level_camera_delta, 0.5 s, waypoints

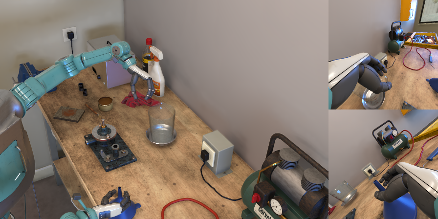R -139 1164 1024, 24 19 95, 97 0 -24, 28, tips 16 25 124, 21 68 125, 4 67 125. L -74 984 1399, -4 82 -57, -99 3 12, 29, tips 15 -25 124, 22 -69 125, 4 -69 125. Camera 1269, 1 60 80, 100 -2 0

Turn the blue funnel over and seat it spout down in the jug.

R500502500500500500485t500507500i500492500m500491500 L500500500500500500501t500501500i500500500m500500500
